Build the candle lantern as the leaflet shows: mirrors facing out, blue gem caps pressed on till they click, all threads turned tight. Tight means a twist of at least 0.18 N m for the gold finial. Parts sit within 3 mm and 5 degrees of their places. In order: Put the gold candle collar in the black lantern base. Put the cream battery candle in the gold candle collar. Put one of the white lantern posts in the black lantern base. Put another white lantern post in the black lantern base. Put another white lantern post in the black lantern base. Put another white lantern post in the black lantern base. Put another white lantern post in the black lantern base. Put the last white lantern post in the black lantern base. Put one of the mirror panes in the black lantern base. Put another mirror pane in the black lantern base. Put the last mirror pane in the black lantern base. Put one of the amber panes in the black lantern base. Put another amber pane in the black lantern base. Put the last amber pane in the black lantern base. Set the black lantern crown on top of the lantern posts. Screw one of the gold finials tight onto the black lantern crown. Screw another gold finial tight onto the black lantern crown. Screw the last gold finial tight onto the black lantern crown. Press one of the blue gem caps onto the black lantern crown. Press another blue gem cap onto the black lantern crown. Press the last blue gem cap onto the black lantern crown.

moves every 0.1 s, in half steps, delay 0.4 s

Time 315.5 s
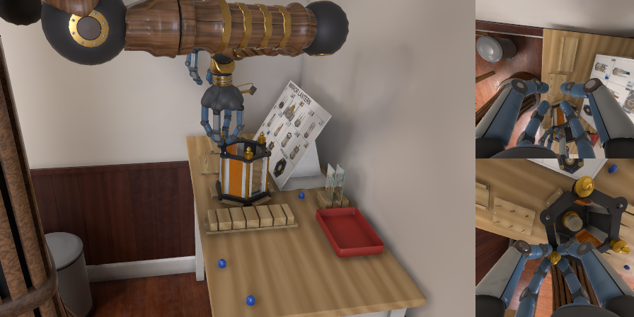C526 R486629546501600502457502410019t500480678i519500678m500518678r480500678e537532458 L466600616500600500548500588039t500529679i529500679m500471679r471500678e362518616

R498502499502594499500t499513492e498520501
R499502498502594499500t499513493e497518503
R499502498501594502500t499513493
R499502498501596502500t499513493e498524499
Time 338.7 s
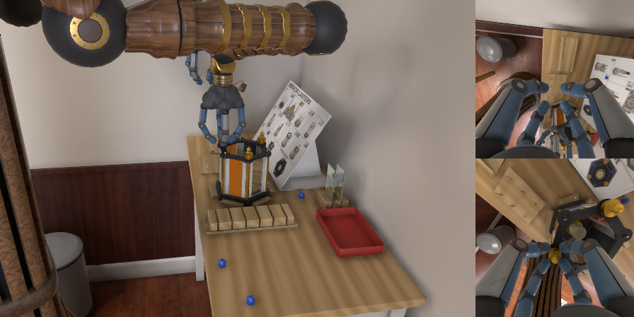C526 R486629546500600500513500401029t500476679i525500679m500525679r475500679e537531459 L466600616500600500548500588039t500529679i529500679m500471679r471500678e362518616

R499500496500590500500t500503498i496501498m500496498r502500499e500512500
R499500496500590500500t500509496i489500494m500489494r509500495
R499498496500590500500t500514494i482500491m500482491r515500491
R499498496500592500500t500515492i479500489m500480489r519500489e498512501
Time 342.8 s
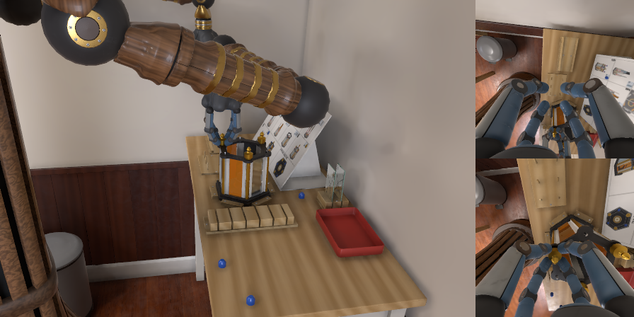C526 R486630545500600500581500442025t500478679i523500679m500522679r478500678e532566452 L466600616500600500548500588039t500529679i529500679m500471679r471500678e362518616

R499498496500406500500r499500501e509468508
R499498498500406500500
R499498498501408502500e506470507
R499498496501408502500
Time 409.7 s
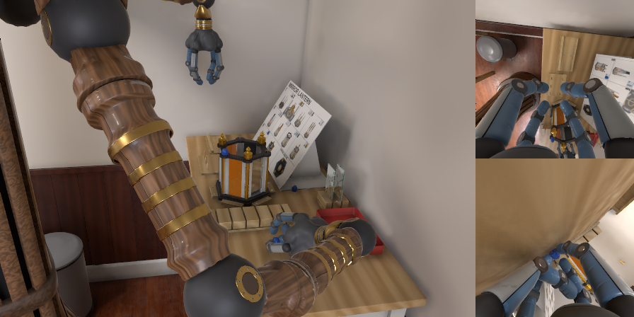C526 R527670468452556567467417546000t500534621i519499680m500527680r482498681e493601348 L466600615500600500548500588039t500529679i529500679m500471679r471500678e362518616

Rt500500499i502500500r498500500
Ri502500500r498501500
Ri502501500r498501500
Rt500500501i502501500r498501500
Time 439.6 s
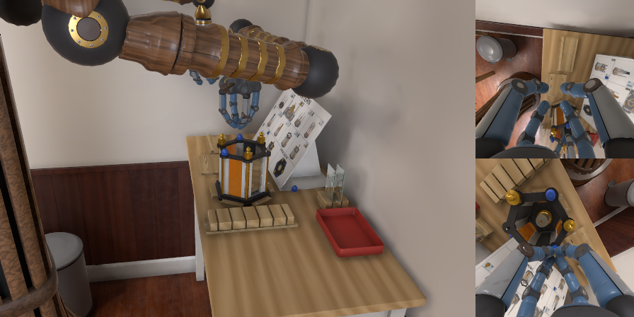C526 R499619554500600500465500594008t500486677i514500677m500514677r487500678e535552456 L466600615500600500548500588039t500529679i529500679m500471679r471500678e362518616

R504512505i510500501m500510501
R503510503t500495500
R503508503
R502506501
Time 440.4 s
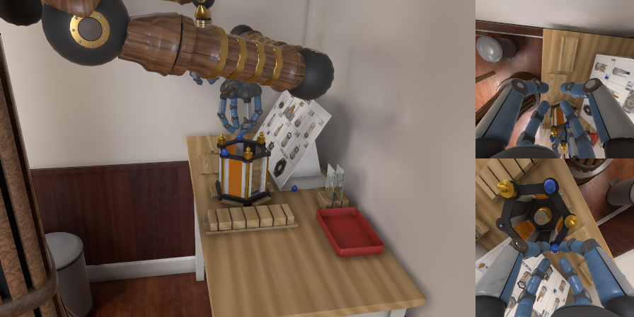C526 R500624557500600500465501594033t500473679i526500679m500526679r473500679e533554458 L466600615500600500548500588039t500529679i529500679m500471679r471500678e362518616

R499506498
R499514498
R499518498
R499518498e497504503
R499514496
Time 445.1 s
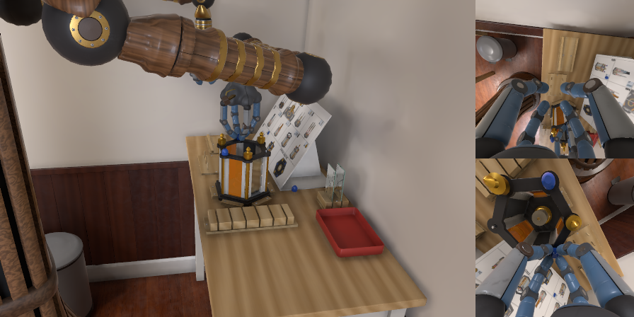C526 R500629558500600500465500594017t500481680i518501679m499517679r483499678e532556458 L466600615500600500548500588039t500529679i529500679m500471679r471500678e362518616

R520418477503496503500r495501501e522464477
R541442463505492509500m500502501e529482450
R562480448508490514500t500501500e530508426
R579514435511486517500e529530402
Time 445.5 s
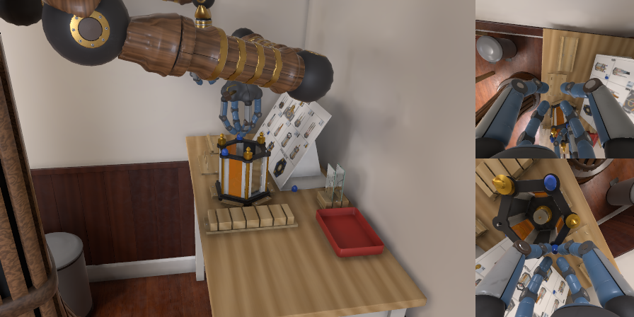C526 R500622557499600500464500593029t500475679i524500678m500523678r477500678e534552457 L466600615500600500548500588039t500529679i529500679m500471679r471500678e362518616

R587534426511484517500e521544389
R586544424513484517500e510552395
R581548428513484517500e503550403
R574556434513484517500e494550416
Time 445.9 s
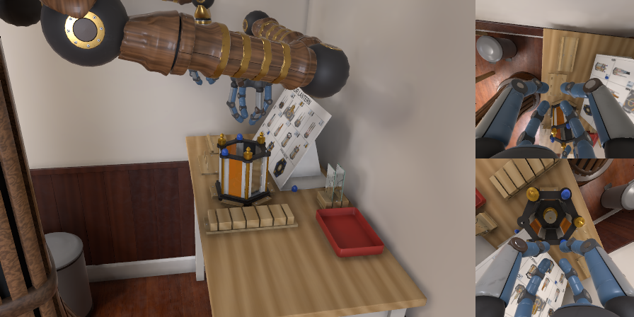C526 R511613549492600506458492590034t500473679i527500679m500527679r474500678e541552440 L466600615501600500548500588039t500529679i529500679m500471679r471500678e362518616

R568564440515486514500e488550431
R554574449512488511500e482550447
R538580459511490509500e480550468
R517580478508494506500e480546487
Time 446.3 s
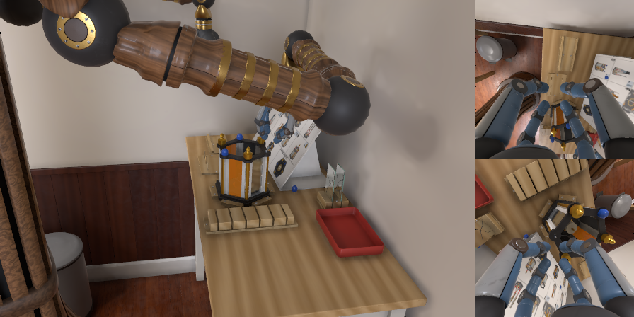C526 R529624533477596514449476583033t500474679i527500679m500527679r474500678e542564417 L466600615500600500548500588039t500529679i529500679m500471679r471500678e361518616

R500572494505496503500e482538503
R492544500
R494518500
R496504499
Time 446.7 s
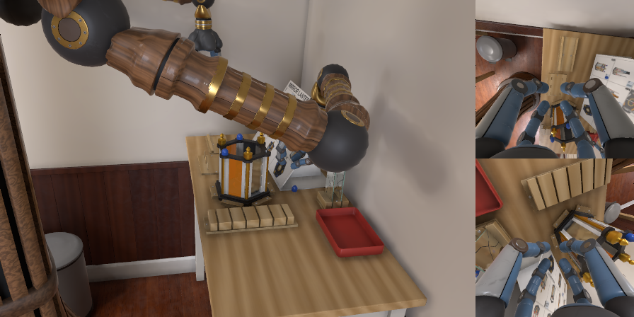C526 R540641524467592520445464575033t500474679i527500679m500527679r474500678e537575407 L466600615500600500548500588039t500529679i529500679m500471679r471500678e362518616

hold
hold
hold
hold
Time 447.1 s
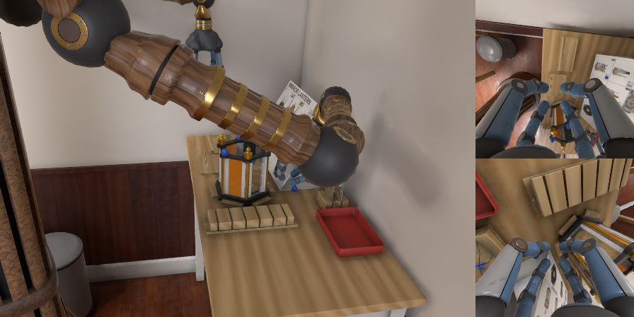C526 R539649524466592521444462574033t500474679i527500679m500527679r474500678e536578408 L466600615500600500548500588039t500529679i529500679m500471679r471500678e362518616

R499498498
hold
R498498499
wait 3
Rt500508501i494500500m500494500r494500500
hold
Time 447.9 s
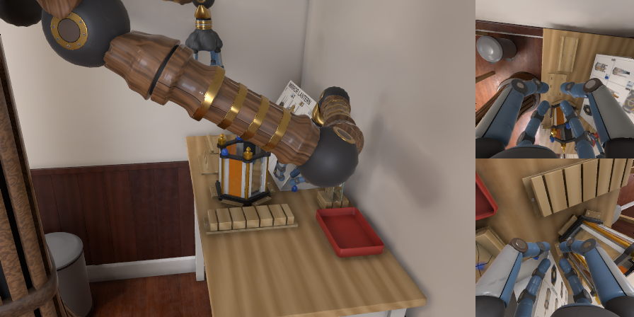C526 R538649524466592521444462574033t500474679i527500679m500527679r474500678e536578408 L466600615500600500548500588039t500529679i529500679m500471679r471500678e362518616

Rt500508501i494500500m500494500
Rt500506499i494500500m500494500r494500499
Ri494500500m500494500r494500500
Ri494500500m500495500r493500500
Rr491500501
Rr491500501
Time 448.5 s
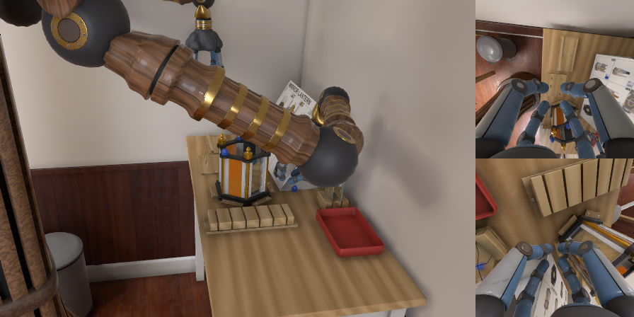C526 R538649524466592521444462574019t500482680i521500679m500521679r468500678e536578408 L466600615500600500548500588039t500529679i529500679m500471679r471500678e362518616

Rr491500501
Rr491500501
Rr491500501
Rr491500500
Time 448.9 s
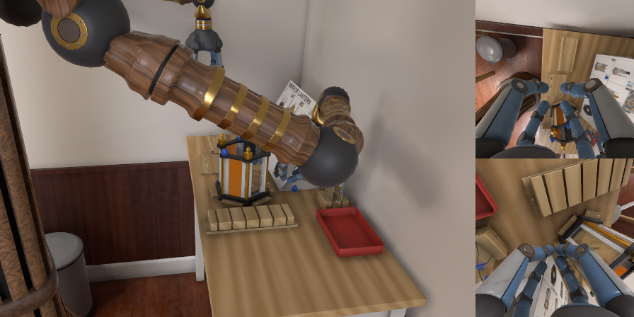C526 R538649524466592521444462574011t500485679i515500679m500516679r460500678e536578408 L466600615500600500548500588039t500529679i529500679m500471679r471500678e362518616

Rr492500500
Rr491500500
Rr490500500
Rr490500500
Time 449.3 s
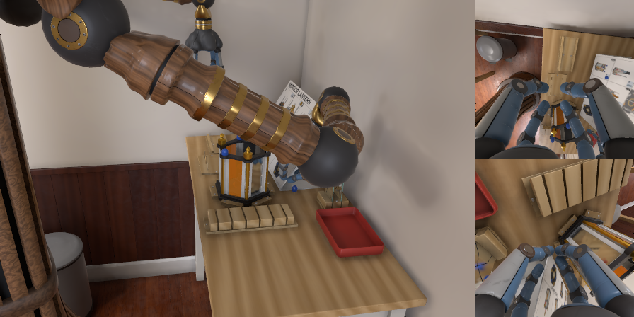C526 R538649524466592521444462574011t500485679i514500679m500515679r449500680e536578408 L466600615500600500548500588039t500529679i529500679m500471679r471500678e362518616

Rr491500499
Rr493500499
hold
hold
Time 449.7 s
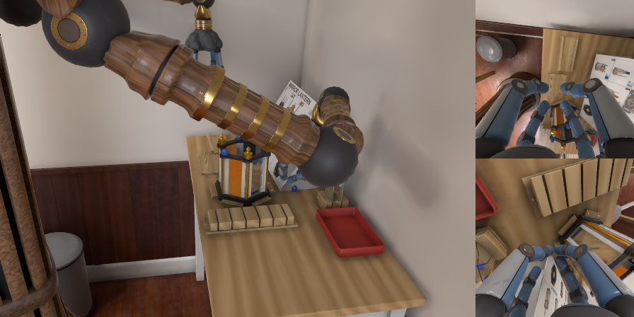C526 R538649524466592521444462574011t500485679i514500679m500515679r438500680e536578408 L466600615500600500548500588039t500529679i529500679m500471679r471500678e362518616

hold
hold
R502514506
R505530515
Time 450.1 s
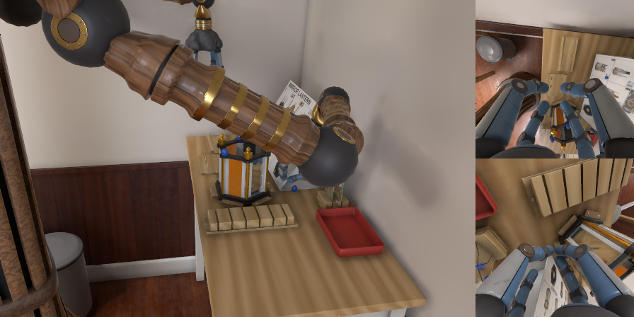C526 R538649524466592521444462574011t500485679i514500679m500515679r430500679e536578408 L466600615500600500548500588039t500529679i529500679m500471679r471500678e362518616

R506538519500502500500
R506540521
R504540522
R504536520499500498500
R501528518e496500535
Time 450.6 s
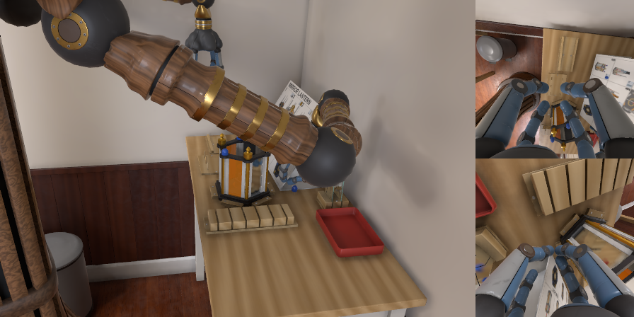C526 R539654526466592521444462574011t500485679i514500679m500515679r430500679e535580412 L466600615500600500548500588039t500529679i529500679m500471679r471500678e362518616

R497520520
R497514518
R492510517
R489506512
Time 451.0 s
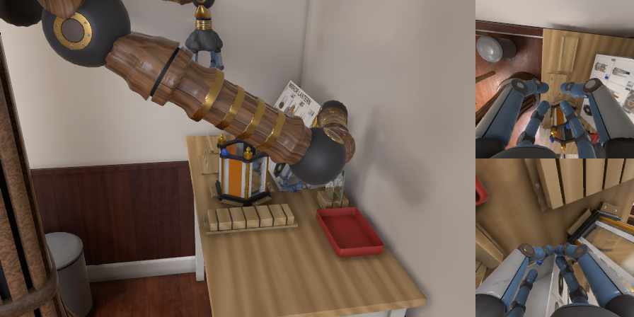C526 R540663532466592520444463574011t500485679i514500679m500515679r430500679e533582419 L466600615500600500548500588039t500529679i529500679m500471679r471500678e362518616

R487504506
R488502503
R490500503
R492500502
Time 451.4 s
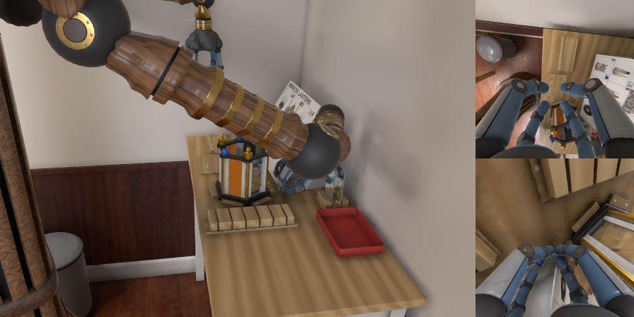C526 R539666536466592520444463574011t500485679i514500679m500515679r430500679e532582423 L466600615500600500548500588039t500529679i529500679m500471679r471500678e362518616

hold
hold
hold
R496498493
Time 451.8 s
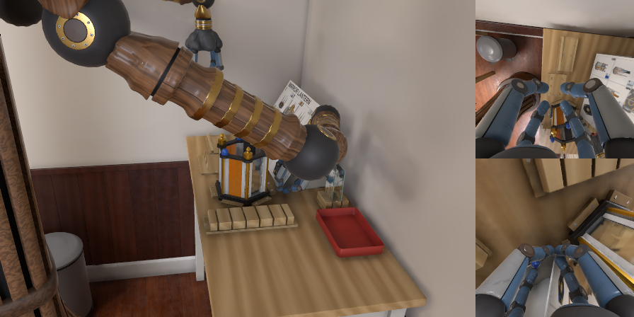C526 R537667537467592521444463574011t500485679i514500679m500515679r430500679e532583423 L466600615500600500548500588039t500529679i529500679m500471679r471500678e362518616

R493498490
R492500488
R494500485
R495498483
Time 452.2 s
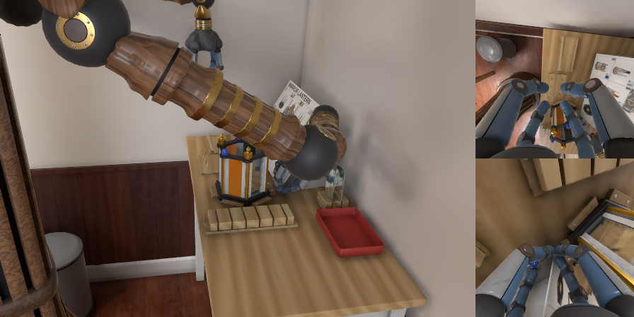C526 R537667537467592521444463574011t500485679i514500679m500515679r430500679e531583423 L466600615500600500548500588039t500529679i529500679m500471679r471500678e362518616

R496498480
R497500482
R495500483
R495500483
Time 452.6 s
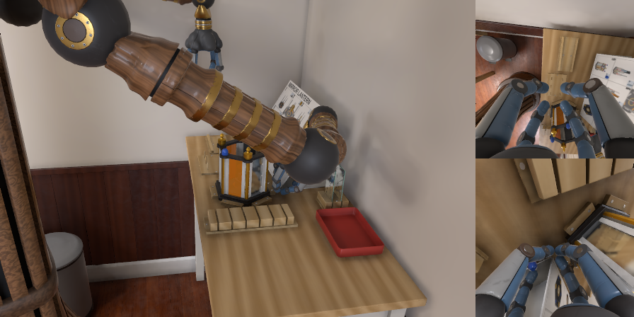C526 R535667534467592521444463574011t500485679i514500679m500515679r430500679e531584420 L466600615500600500548500588039t500529679i529500679m500471679r471500678e362518616

R497500482
R497500484e503496495
R496500487
R498498492
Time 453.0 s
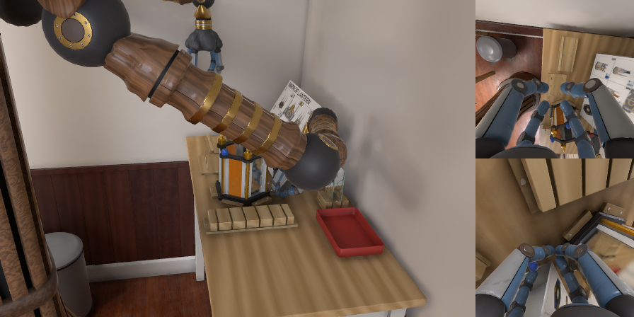C526 R535667531467592521444463574011t500485679i514500679m500515679r430500679e531585416 L466600615500600500548500588039t500529679i529500679m500471679r471500678e362518616

hold
hold
hold
R497498490
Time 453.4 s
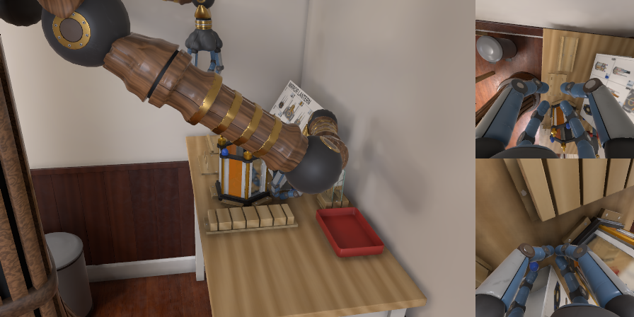C526 R534667529467592521444463574011t500485679i514500679m500515679r430500679e531585414 L466600615500600500548500588039t500529679i529500679m500471679r471500678e362518616

R494500485
R491500484
R492500481500502500500
R495498483
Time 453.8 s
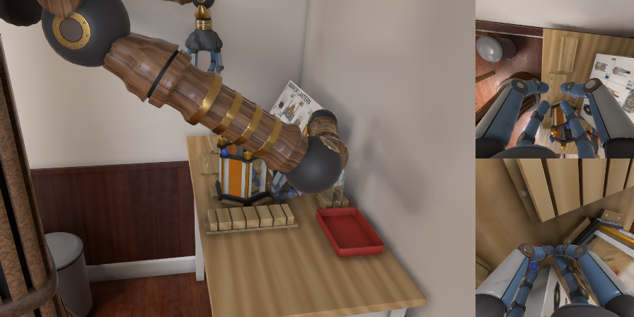C526 R534667528467592521444463574011t500485679i514500679m500515679r430500679e531585413 L466600615500600500548500588039t500529679i529500679m500471679r471500678e362518616

R495498485
R497498484
R496498487
hold
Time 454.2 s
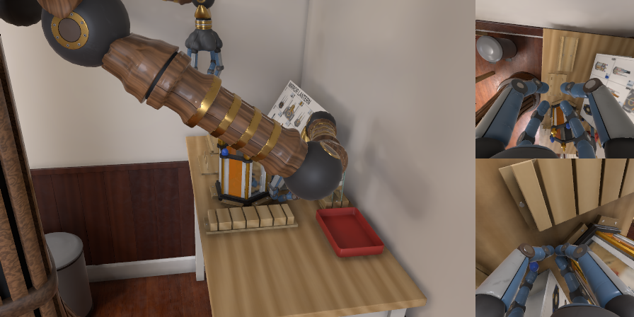C526 R532668525467592521445463575011t500485679i514500679m500515679r430500679e531587409 L466600615500600500548500588039t500529679i529500679m500471679r471500678e362518616

R499500496
hold
hold
hold
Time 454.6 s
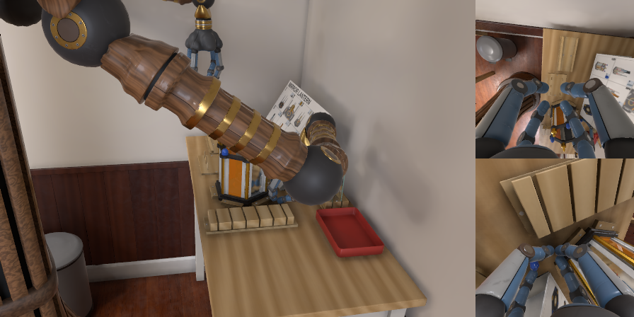C526 R532668523467592521445463575011t500485679i514500679m500515679r430500679e530587407 L466600615500600500548500588039t500529679i529500679m500471679r471500678e362518616

R503486503t500488500i512500499m500511499r543500500
R509474508502498499500
R510464505499498498500i511500500m500510500
R510462499497500497500
R511472501495500491500e517470516
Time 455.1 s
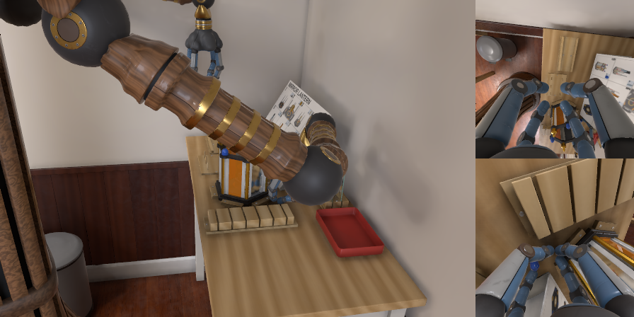C526 R532667523467592521445463575011t500485679i515500679m500515679r431500679e531587407 L466600615500600500548500588039t500529679i529500679m500471679r471500678e362518616

R512486507492500486500
R514494511489500483500
R514500511489500483500
R511500509490500482500
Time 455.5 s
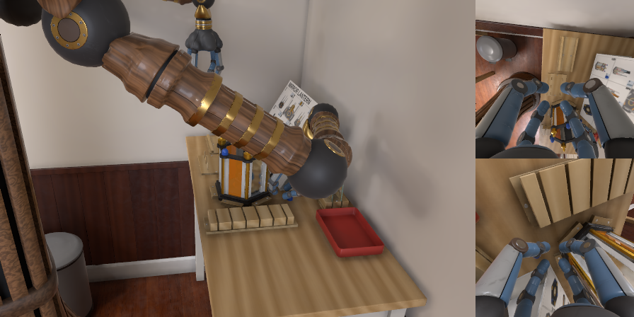C526 R535660524469593520443465575033t500473679i526500679m500526679r472500679e534582409 L466600615500600500548500588039t500529679i529500679m500471679r471500678e362518616

R511500509490500482500
R512500511489500483500
R510502512489500483500
R511504509490500482500
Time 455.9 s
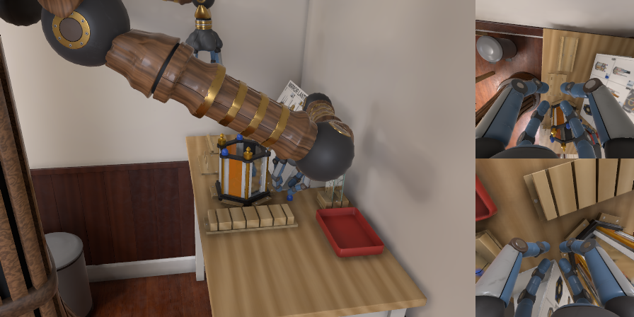C526 R538660526481597512440479577033t500473679i526500679m500526679r473500679e536576416 L466600615500600500548500588039t500529679i529500679m500471679r471500678e362518616

R511508507491500484500
R505508503495500491500
R501506498499500496500
R499504498
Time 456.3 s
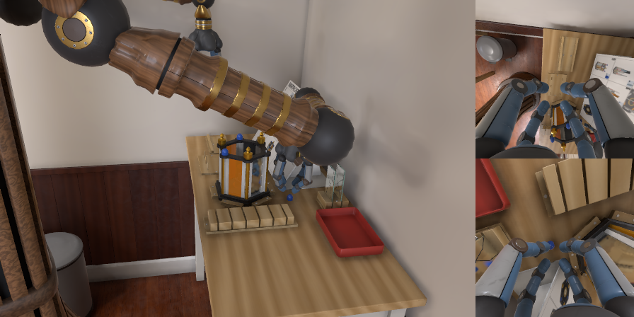C526 R541660529494600503438494578033t500473679i526500679m500526679r473500679e537572424 L466600615500600500548500588039t500529679i529500679m500471679r471500678e362518616

hold
hold
hold
hold
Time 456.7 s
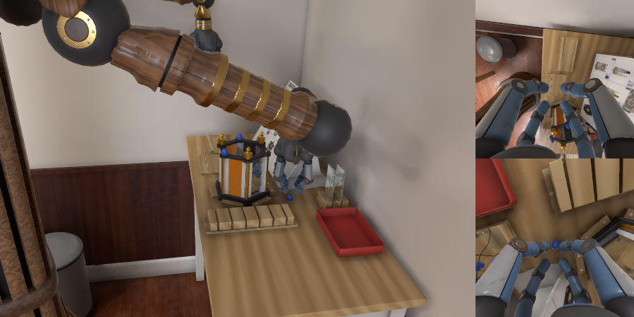C526 R543662529500600500438500578033t500473679i526500679m500526679r473500679e537572427 L466600615500600500548500588039t500529679i529500679m500471679r471500678e362518616

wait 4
R499476496
R499452496e511476501
R499430498e515464502
R499420498e515462502
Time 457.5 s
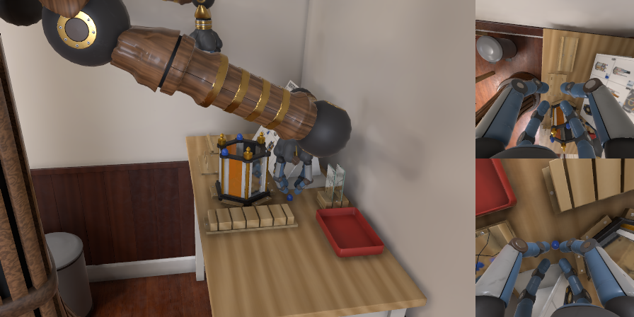C526 R543663530500600500438500578033t500473679i526500679m500526679r473500679e537572427 L466600615500600500548500588039t500529679i529500679m500471679r471500678e362518616

R501418496e515464502
R499428496e512468505
R499454498
R499478498
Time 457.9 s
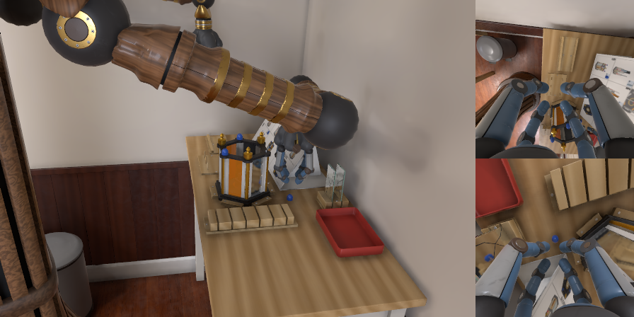C526 R543648530501600500438500578033t500473679i526500679m500526679r473500679e540565425 L466600615500600500548500588039t500529679i529500679m500471679r471500678e362518616

hold
R501498498
hold
hold
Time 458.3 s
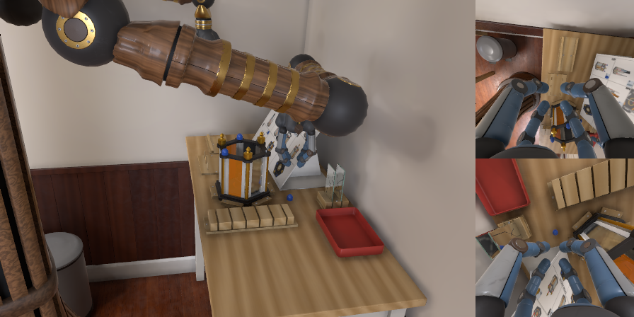C526 R542638530500600500438500578033t500473679i526500679m500526679r473500679e542560425 L466600615500600500548500588039t500529679i529500679m500471679r471500678e362518616

hold
R499520496
R496542495
R496560495500498500500
R498570494e486532510
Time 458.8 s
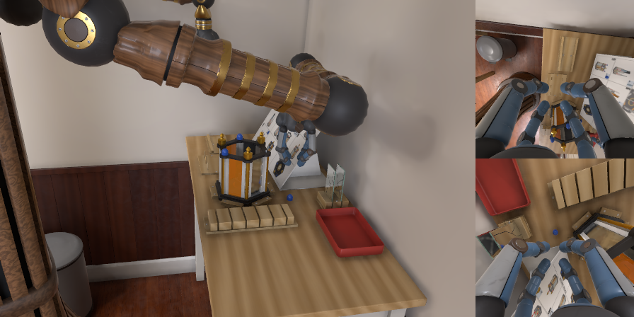C526 R543638530500600500438500578033t500473679i526500679m500526679r473500679e542560425 L466600615500600500548500588039t500529679i529500679m500471679r471500678e362518616

R498576494500498500500e485532506
R498572492502498499500e485534506
R498562492e485530506
R499546496
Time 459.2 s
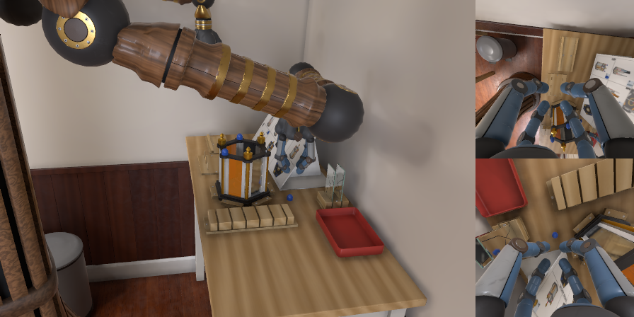C526 R542648529500600500437500578033t500473679i526500679m500526679r473500679e540566426 L466600615500600500548500588039t500529679i529500679m500471679r471500678e362518616

R499536496
R499530498
R499520498
R498510499
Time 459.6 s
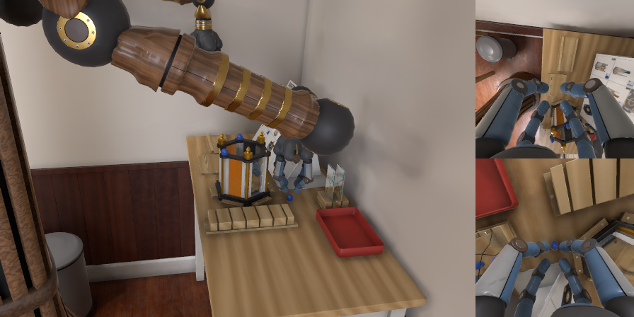C526 R542664528500600500436500577033t500473679i526500679m500526679r473500679e537573426 L466600615500600500548500588039t500529679i529500679m500471679r471500678e362518616

R499504498
hold
hold
Rt500503500i498500500m500497500r502500500
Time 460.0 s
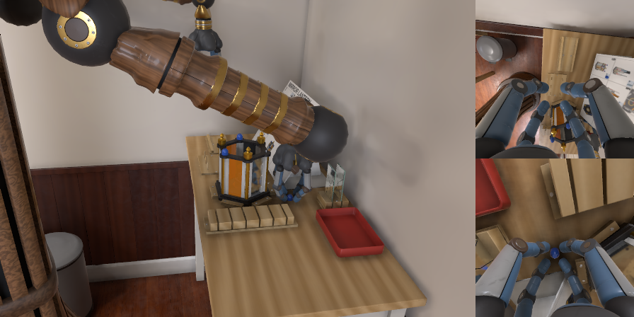C526 R542670528500600500436500577033t500473679i526500679m500526679r473500679e535575427 L466600615500600500548500588039t500529679i529500679m500471679r471500678e362518616

R499498496t500505500i495500500m500495500r504500500
Rr504500500
Rt500505500i495500500m500495500r505500500
Rt500505500i495500500m500495500r505500500
Rt500505500i495500500m500495500r505500500
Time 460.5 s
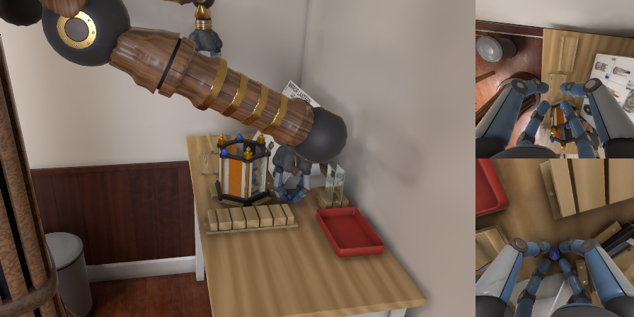C526 R542670528500600500436500577031t500475679i526500679m500525679r474500679e535575426 L466600615500600500548500588039t500529679i529500679m500471679r471500678e362518616

Rt500505500i495500500m500494500r505500500
Rt500500499i495500500m500499500r505500500
Rt500502499i497500499m500496498r502500499
Rt500506497i493500496m500491495r507500496
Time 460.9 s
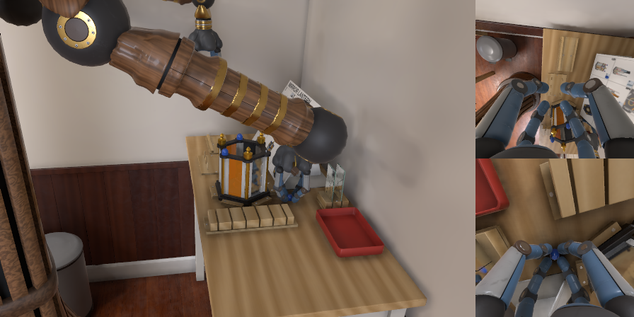C526 R542670528500600500436500577019t500481679i520500679m500519679r479500679e535575426 L466600615500600500548500588039t500529679i529500679m500471679r471500678e362518616

Rt500510496i488500493m500487493r512500493
Rt500510495i487500492m500485492r513500492
hold
R499492496
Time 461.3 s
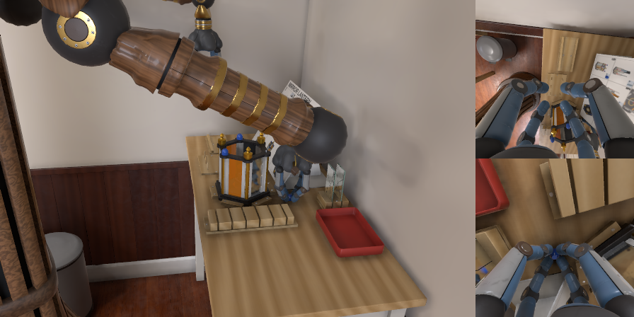C526 R542670528500600500436500577016t500482679i517500679m500518679r481500679e535575426 L466600615500600500548500588039t500529679i529500679m500471679r471500678e362518616

R499484496
R499480498r512499494
R499482498
R499486498
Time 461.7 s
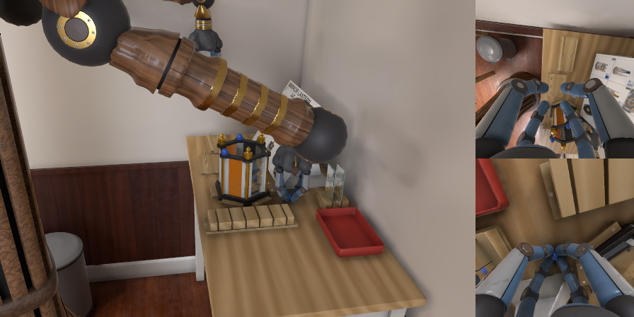C526 R542670528500600500436500577014t500483679i517500679m500517679r482501678e535575426 L466600615500600500548500588039t500529679i529500679m500471679r471500678e362518616

R499488498
R499492496
R499496496
hold
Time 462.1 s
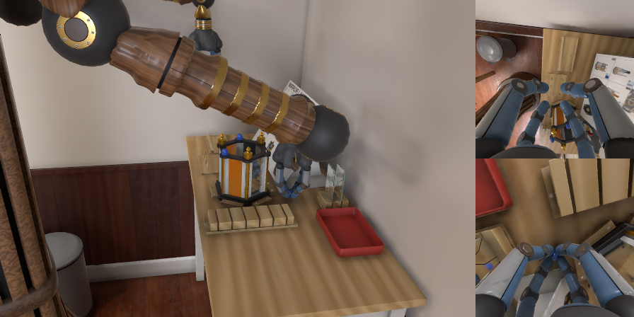C526 R542666528500600500436500577014t500483679i517500679m500517679r482501678e536574426 L466600615500600500548500588039t500529679i529500679m500471679r471500678e362518616

hold
R499474498
R499448498e513472502
R497420497500498500500e519458501
R495398497498496501500e519454501
